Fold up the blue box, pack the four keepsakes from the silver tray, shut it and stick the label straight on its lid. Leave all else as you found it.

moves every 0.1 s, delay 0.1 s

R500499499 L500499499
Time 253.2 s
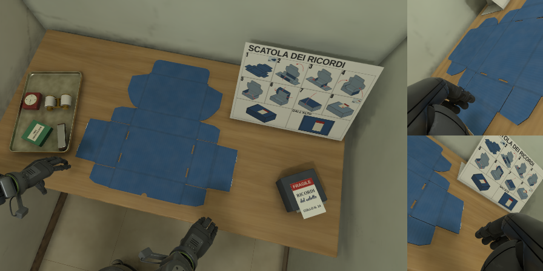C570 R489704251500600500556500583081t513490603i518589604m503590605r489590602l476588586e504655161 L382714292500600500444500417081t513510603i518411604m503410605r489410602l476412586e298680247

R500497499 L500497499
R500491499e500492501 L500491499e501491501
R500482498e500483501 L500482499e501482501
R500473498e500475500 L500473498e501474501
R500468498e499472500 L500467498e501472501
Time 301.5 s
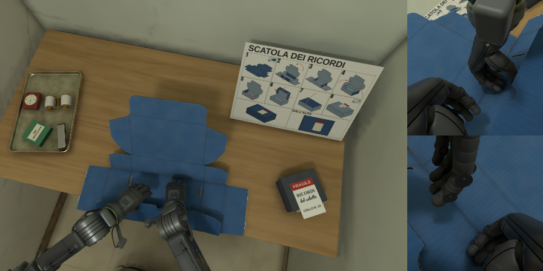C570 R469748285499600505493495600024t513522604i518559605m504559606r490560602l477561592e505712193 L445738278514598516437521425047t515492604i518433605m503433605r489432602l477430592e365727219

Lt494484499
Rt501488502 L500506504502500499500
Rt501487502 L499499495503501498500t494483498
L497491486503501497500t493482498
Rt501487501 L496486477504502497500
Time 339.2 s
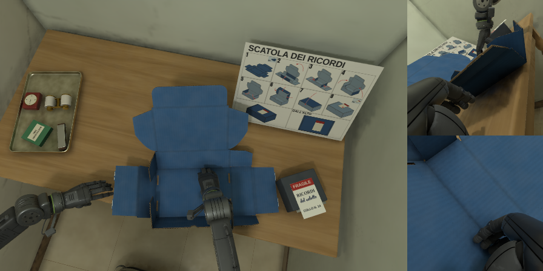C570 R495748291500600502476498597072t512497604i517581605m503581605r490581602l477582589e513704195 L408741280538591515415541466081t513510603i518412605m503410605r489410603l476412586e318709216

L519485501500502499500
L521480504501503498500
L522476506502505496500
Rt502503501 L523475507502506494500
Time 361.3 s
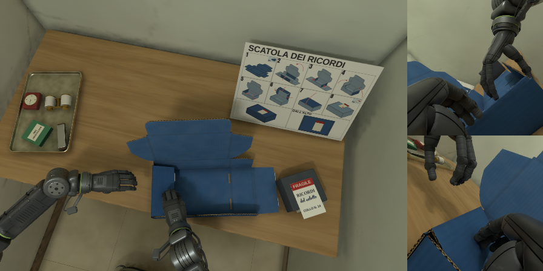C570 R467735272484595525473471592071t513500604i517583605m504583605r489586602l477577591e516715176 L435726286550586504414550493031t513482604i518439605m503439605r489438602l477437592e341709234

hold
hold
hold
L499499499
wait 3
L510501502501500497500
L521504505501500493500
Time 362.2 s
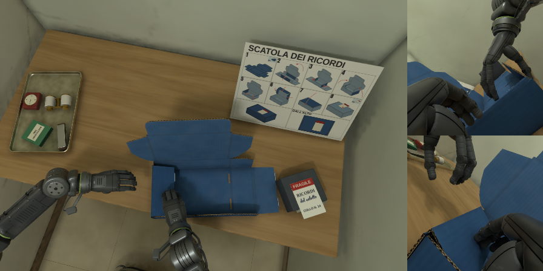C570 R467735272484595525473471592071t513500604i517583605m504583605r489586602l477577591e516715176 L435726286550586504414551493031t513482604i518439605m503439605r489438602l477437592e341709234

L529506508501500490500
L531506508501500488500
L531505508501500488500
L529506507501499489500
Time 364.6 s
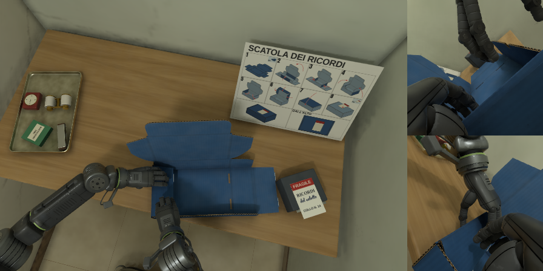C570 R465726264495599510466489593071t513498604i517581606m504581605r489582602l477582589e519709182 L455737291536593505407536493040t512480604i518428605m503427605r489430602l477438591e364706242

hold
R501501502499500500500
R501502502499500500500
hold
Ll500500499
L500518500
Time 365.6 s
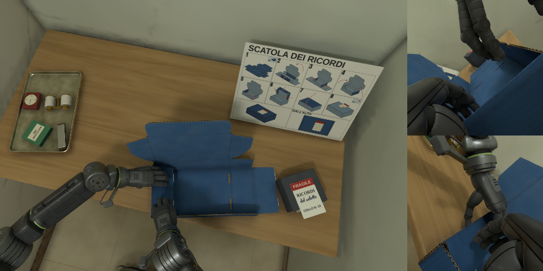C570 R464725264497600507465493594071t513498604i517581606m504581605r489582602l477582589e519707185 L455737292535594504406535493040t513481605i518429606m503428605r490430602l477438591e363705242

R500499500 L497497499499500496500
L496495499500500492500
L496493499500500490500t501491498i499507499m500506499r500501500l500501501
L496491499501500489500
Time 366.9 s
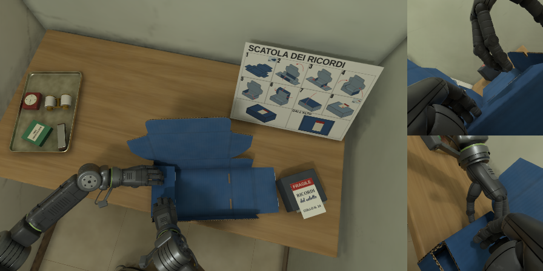C570 R464725264497600507465493594071t513498604i517581606m504581605r489582602l477582589e519706185 L454733292550586504414550494030t513478604i517436605m503435605r490432602l477439592e360709239

L500512499500500499500
L501514499500500500500m500503500
L501515500499500502500i500505499
L502517500499500504500
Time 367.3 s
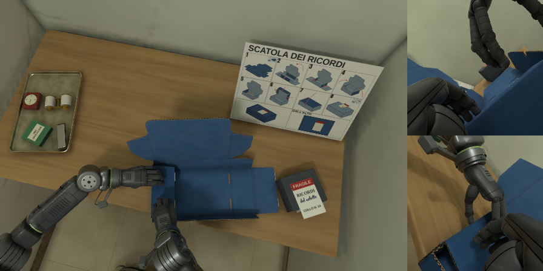C570 R464725264497600507465493594071t513498604i517581606m504581605r489582602l477582589e519706185 L454734292552585505415552494030t513476603i517434605m503433605r490433602l477439592e360711238

L502519500499500505500t500498500
Li500507500
hold
hold
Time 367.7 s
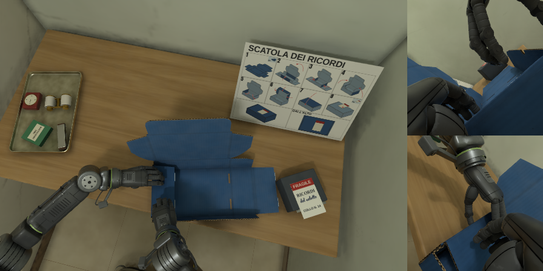C570 R464725264498600507465493594071t513498604i517581606m504581605r489582602l477582589e519706185 L454735292551586505414551494032t513475603i518432605m503430604r490433602l477439592e361710238

R504507503506502504500 L503513500
R507512504512503508500 L503509499
R509517505516504510500 L503505499
R509518505516504510500 L503502499
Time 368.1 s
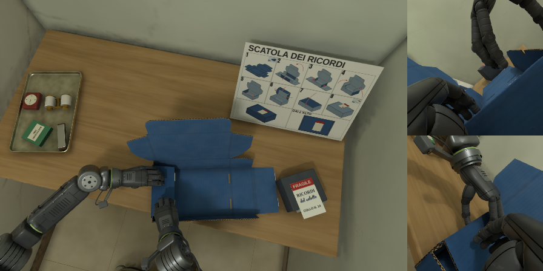C570 R465727265492599515468483593071t513498604i517581606m504581605r489582602l477582589e520708181 L454735292551586505414551494032t513476604i518433605m503431605r490433602l477439592e361711238

R506518507512503507500 L502502499
R503517508
R500511506 Lt501494499i500504500r500501500
hold
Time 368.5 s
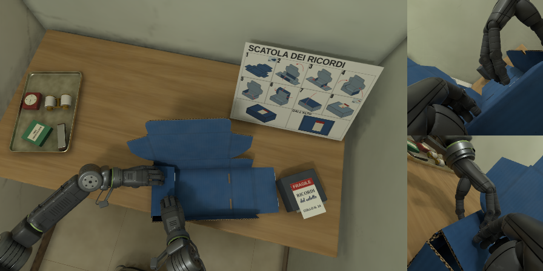C570 R467733268485595528473469591071t513498604i517581606m504581605r489582602l477582589e520713173 L454734292549587504413550493031t512479604i518436605m503433605r490433602l477439592e361710239

R500501500
Ri501500500
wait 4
R500501500i500500499
hold
hold
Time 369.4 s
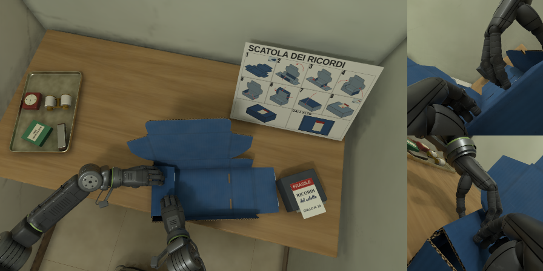C570 R467734269486595528473469591071t513498604i518581605m504581605r489582602l477582589e519713173 L454734292549587504413549493031t513478604i518436605m503433605r490434602l477439592e360710239

hold
R500500501 L491493499498499501500t500496499i500503500m501503500
R499501502i500499501 L482484499496497500500t500499500i500501500m500501500
R499501502 L473483499491494499500t500501500i500499500m500499500r500499500l500499500
L468488499486491498500t500508501i500496500m500495500r500497500l500495500e471497497
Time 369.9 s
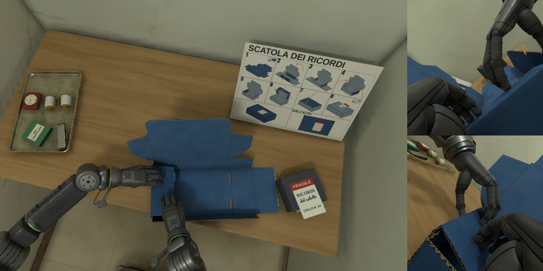C570 R467734269485595528473469591071t513498604i518582605m504581605r489582602l477582589e519713173 L452732292549587503413549491027t513476604i518437605m503435605r490434602l477439592e358709239

L468496499482489497500t500515501i500491500m500490500r500491500l500489500e472499494
L471500501481487497500t500519500i500486500m500487500r500487500l501488500
L477502502481487496500t500520500i500483500m500484500r500485500l500487498
Ri500498500 L482503503481487497500t500519499i500484499m500485500r500487500l500488496
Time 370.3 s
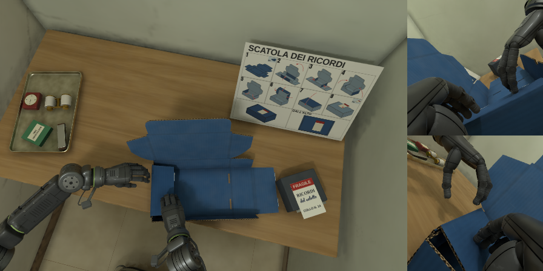C570 R467734269485595528473469591071t513498604i517581605m504581605r489582602l477582589e519713173 L442729291552585494417548472050t513489605i518427606m503425606r490426602l477428592e348709237

L487503504481487497500t500515499l500490496
L490503505481487497500i500495499r500494500l500493497
Ri501498501 L492503506482487496500l499495497
L493504506482487496500
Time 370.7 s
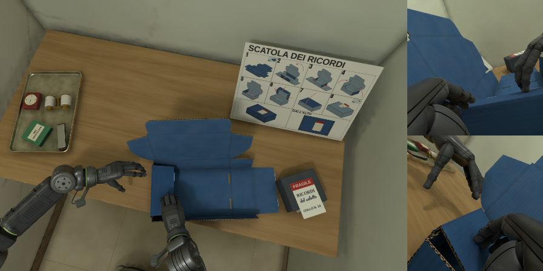C570 R467734269485595528473469591071t513498604i517581605m504581605r489582602l477582589e519713173 L437730292557580483425542449081t513510603i518411604m503411606r490412602l477416588e344709235

L495504506482487497500
L496504506481487497500
L497504506481487497500l500499500
L498504506481487496500
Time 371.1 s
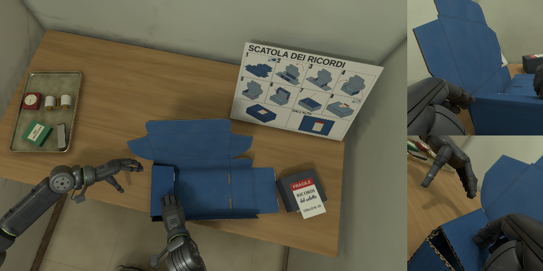C570 R467734269485595528473469591071t513498604i517581606m504581605r489582602l477582589e519713173 L435731295564573475436532430081t513510603i518412604m503410606r490410602l476413586e343710234

L499505506482487497500
L499504506482487497500
L500504506482487497500
Ri501498500 L500504506482487496500
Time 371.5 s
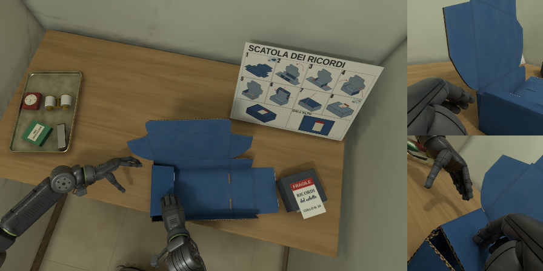C570 R467734269485595528473469591071t513498604i518581606m504581605r489582602l477582589e519713173 L435733297571564470450516415081t513510603i518412604m503410606r490410602l476412586e343710234

L501504506481487496500
L502504506481487497500e503497504
L504504506481487497500e504496505
L507504506482487497500
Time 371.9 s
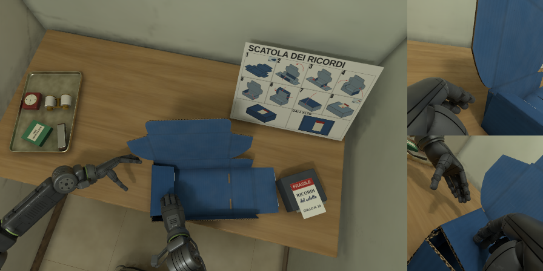C570 R467734269485595528473469591071t513498604i518581605m504581605r489582602l477582589e519713173 L435734299578553468464498407081t513510603i518412604m503410606r490410602l476412586e343710234

L514503506484488497500
L522503504486490498500
L532502502491493498500
L536500500
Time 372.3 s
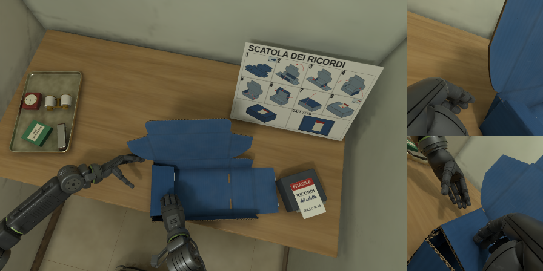C570 R467734269485595528473469591071t513498604i518581605m504581605r489582602l477582589e519714173 L440735301585544470477479405081t513510603i518412604m503410606r490410602l476412586e347709236

L528499499
Ri501497500
hold
hold
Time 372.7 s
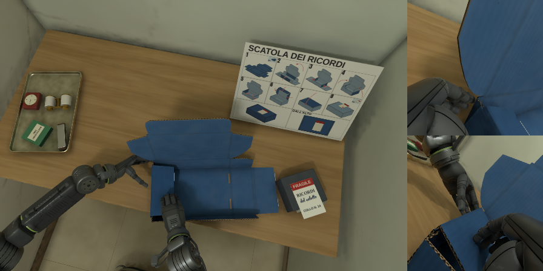C570 R467734269485595528473469591071t513498604i518581605m504581605r489582602l477582589e519714173 L450735302586542471480476405081t513510603i518412604m503410606r490410602l476412586e355709238

Ri500497501
hold
L501500496501500500500
L504500491504500500500
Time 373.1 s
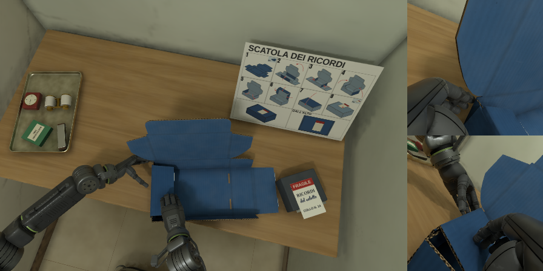C570 R467734269485595528473469591071t513498604i518581605m504581605r489582602l477582589e519714173 L450735302586542471480476405081t513510603i518412604m503410606r490410602l476412586e355709238

R500500501 L505500488506501500500
R500500503 L504500489506502500500
R500500505 L503500492506502500500
R500500505499500500500 L502501494505502500500
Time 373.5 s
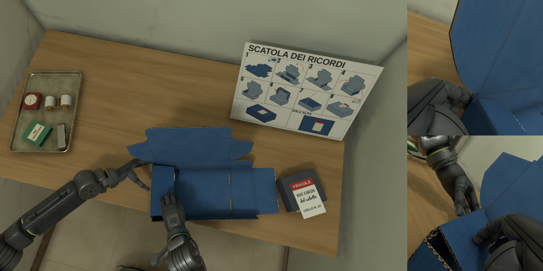C570 R467734270485595528473469591070t513498604i518579606m504581605r489582602l477582589e519713174 L451736299586544473479482404081t513510603i517410604m503410606r490410602l476412586e354711237

R500501506 L502501495505502500500
R500500506 L502501495505502500500i501501500
R500502506498499501500t499502501i500501500 L501500496505501500500
R500504504496497502500t499503501 L501500497503501500500
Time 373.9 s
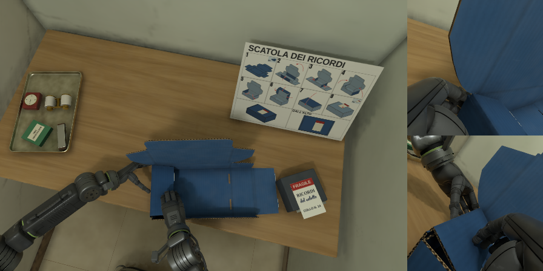C570 R467734272485595527473470591071t513496604i518579606m504581605r489582602l477582589e518713175 L452736298585546474477488403081t513510603i518411604m503410606r490410602l476412586e353711236

R500506502494496503500
R500506501495495503500t499505501i500501500
R500505500496496503500
R500505500496496503500i500501500
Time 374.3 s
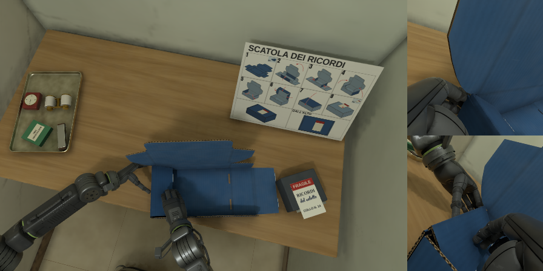C570 R467736273481596521470474592072t513496605i518580606m504581605r489582602l477582589e519712178 L452736297585546475477490403081t513510603i518411604m503410606r490410602l476412586e353712236

R500505500497497503500t498504500
Rt498504500
Rt498504500
Rt498504500i500499500
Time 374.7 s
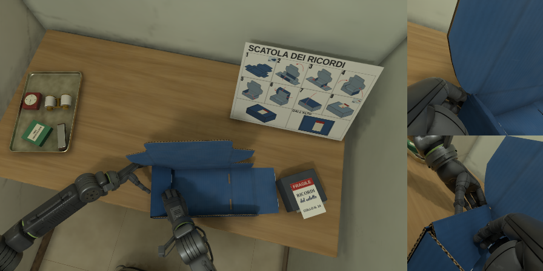C570 R467737273477596517468476591071t513497604i518582605m504581605r489582602l477582589e519711178 L452736297585546474477490403081t513510603i518411604m503410606r490410602l476412586e353712236

hold
hold
hold
R499503499497497501500i500498500
R499506499496495503500
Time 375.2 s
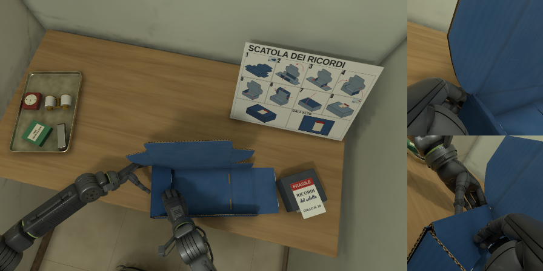C570 R467737273477596517468476591071t513498604i517582605m504581605r489582602l477582589e519711178 L452736297585546474477490403081t513510603i518411604m503410606r490410602l476412586e353712236

R499505499496495503500
R499504499
R499502499499499500500i501497500
R499501499t498503501
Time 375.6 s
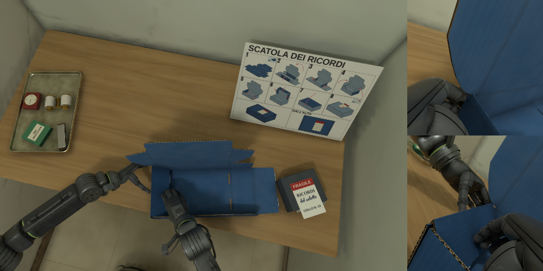C570 R467739273473596512464478591071t513498604i517582605m504581605r489582602l477582589e519710180 L452736297585546474477490403081t513510603i518411604m503410606r490410602l476412586e353712236

Ri501497501
R500499499 L500499499
hold
Li501499499
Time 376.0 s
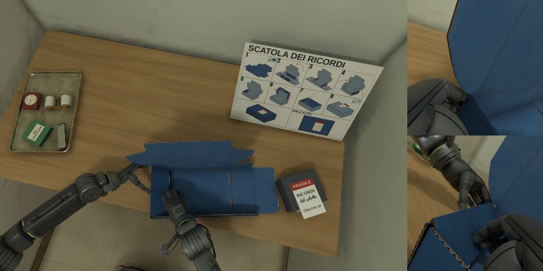C570 R467739273474596512464479591070t512498605i517581605m504581605r489582602l477582589e519710180 L452736297585546474477490403081t513510603i518412604m503410606r490410602l476412586e353712236

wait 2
Li500498499
Ri501499500 Li500497498
Li500497498
Rt499503500
R499501500 Li501496498
R497502500499498501500 L500499498
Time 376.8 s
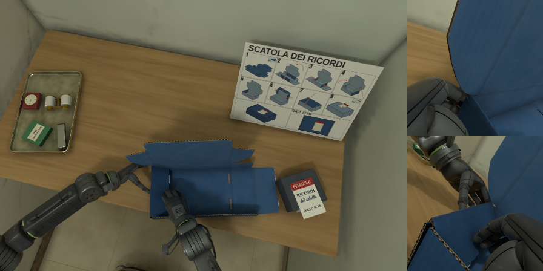C570 R467739273474596512464479591070t513498605i518581605m504581605r489582602l477582589e519710180 L452736297585546474477489403081t513510603i518411604m503410606r490410602l476412586e353712236

R496503500499497502500 Li501496498
R496503500498497502500 Li500496498
R497503499498497502500
Li500497498
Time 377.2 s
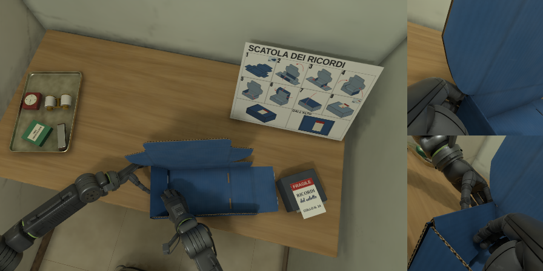C570 R466739273471595510463479590070t512498604i518580605m504581605r489582602l477582589e519710180 L452736297585546474476489403081t513510603i518410604m503410606r490410602l476412586e353712236

hold
hold
L490499503501500500500t500496501i500498499m500501500r500501500l500501501
R499501498 L479498507503501501500t500488501i500501500m500507499r500506500l500505503
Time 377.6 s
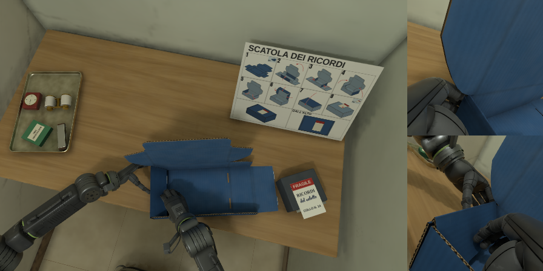C570 R466740273470595509462480590070t512498604i518581605m504581605r489582602l477582589e519709181 L452736297585546474476489403081t513510603i518409604m503410606r490410602l476412586e353712236

Rt499502500 L464496505508505502500t500484501m500512499r500512500l501509505
R499500498 L455493499513509503500t500486500m500512500r500511500l501509504
Rt499500500 L459491493516512503500t500488500m500513500r500511500l500509504
L469491492518513504500t500487500i500497499m500513500r500511500l500509502
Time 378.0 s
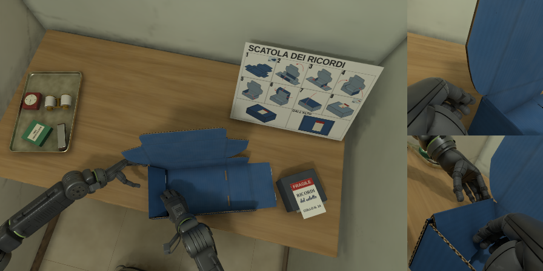C570 R466740272470595509462480590069t512500604i518581605m504581605r489582602l477582589e519710180 L440735298582551474471499404063t513494604i518414605m503423605r490422602l477421590e346710235

R499500499 L481492492518513504500t500493500m500512500r500511500l500512501
Rt500499500i500499501 L490493492519513504500t500494500m500510500r500511500l500512500
L495493492518513504500t500497500m500505500r500505500l500503500
L498493491518513504500t500496499i500504501m501500500r500495500l500493500
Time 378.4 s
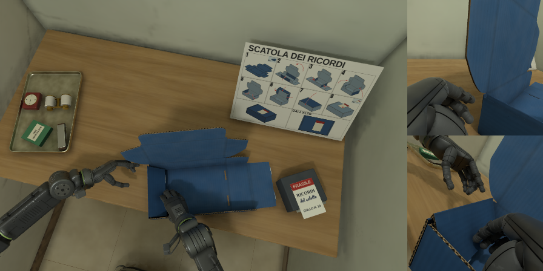C570 R466740272470595509462480590070t512499605i518581606m504581605r489582602l477582589e519710180 L433733296575561474456517412047t513484604i518412604m503437605r490436602l477435592e339710233

L499493492518513504500t501482496i500513503m500503499r500493500l500493500
Ri500499500 L500494492518513504500t500500501i500504500m500501500r500504500l500503500
L501494492518513504500t500504501i500503499r500505500l500504500
Rt501499500 L502494492518513504500i500501498l500504500
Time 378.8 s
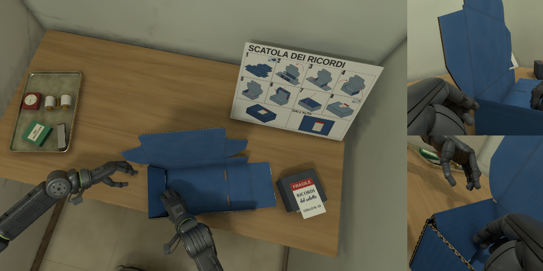C570 R466740272470595509461480590070t512498604i518581606m504581605r489582602l477582589e519710180 L433731293568570478442532425033t513476604i517423607m503439605r490434603l477432592e338710232

L502493492518513504500r500503500l500503500
Ri500499499 L502493491518513504500i500506499
L502494491518513504500i500509499l500503500
L502494491519513504500i500510500
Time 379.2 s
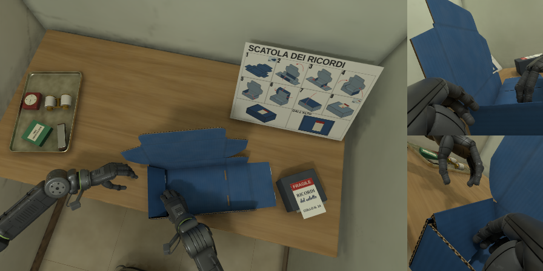C570 R466740272470595509461480590071t513497604i518580605m504581605r489582602l477582589e519710180 L433729291561578484430543444037t513482604i517427606m503439605r490438603l477436592e339710233

L502494492519513504500t500498500i500505500
L502494492518513504500t501483496i500505500m500505499
Rt500501500 L502494492518513504500t500500501i500502500m500501500
L501494491518513504500t500499500i500503500m500501500
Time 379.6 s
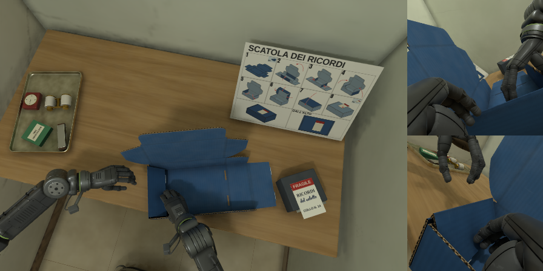C570 R466740272470595509461480590071t513497604i517581605m504581605r489582602l477582589e519710180 L434728289555583493420550466024t513474603i517436605m503441605r490439603l477437592e339709233

Ri501500501 L501494491518513504500t499509502i500503500m500498501
L501495491517512504500t500505500
L501496494512508503500
Lm500499500
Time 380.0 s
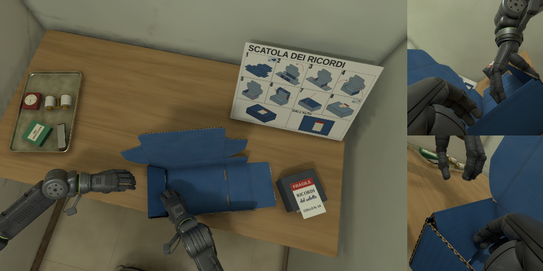C570 R466740272470595509461480590070t513498604i518581605m504581605r489582602l477582589e519710180 L434726286550586503414550489030t512481605i517439605m503440605r490439603l477437592e339708234

Ri500499500
hold
Rt499500500
L501500500500500499500
L508502502500500496500e508503501
L517504505501499492500e515508500
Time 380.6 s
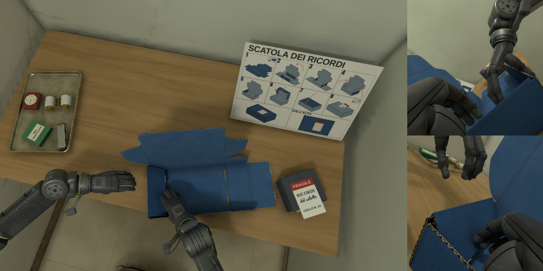C570 R466740272470595509461480590071t513498604i518581605m504581605r489582602l477582589e519710180 L435726286550587505414550492031t513482604i517439605m503439605r490439603l477437592e339708234

Ri500498500 L523505507501498490500
L525506508501497489500
L525506508501497488500
L524506508502498489500
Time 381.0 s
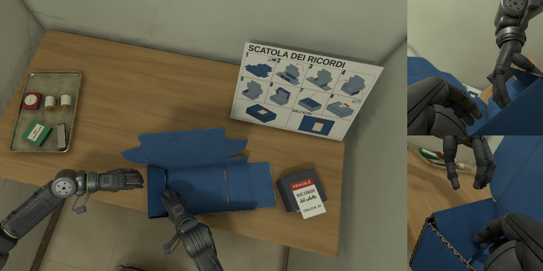C570 R466740272470595509461480590070t512498604i517581605m504581605r489582602l477582589e519710180 L442728288558581506419559491031t513482604i517439605m503439605r490439603l477437592e345711234

Ri501499501 L520508505501498494500
L514510503501499501500
L509511501500499505500
L507511500500500507500
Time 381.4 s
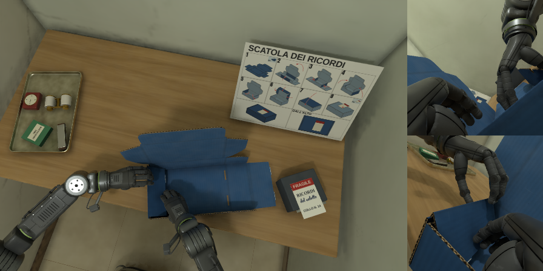C570 R466740272470595509462480590070t512498604i518580606m504581605r489582602l477582589e519710180 L449730291565576508425565490031t513482604i517439605m503439605r490439603l477437592e353715233

L505512500499500508500
L504513500499500509500
L502513500499500509500
L502512500499500508500
